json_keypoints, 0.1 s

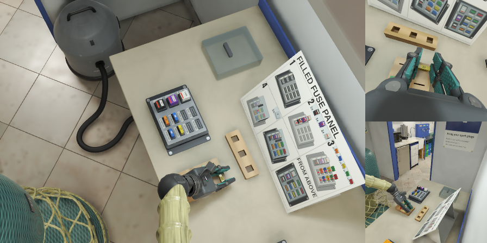R 761 -196 57, 75 -6 -66, -9 -100 0, 28. Camera 495 -358 1297, 18 29 -94, 88 -47 2
{"arm": {"points": [671.8, -188.6, 136.3, 763.5, -172.3, 57.0, 759.4, -219.7, 56.8]}}

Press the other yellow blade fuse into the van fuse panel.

{"arm": {"points": [671.8, -188.1, 157.9, 762.4, -185.6, 78.6, 760.6, -205.5, 78.5]}}
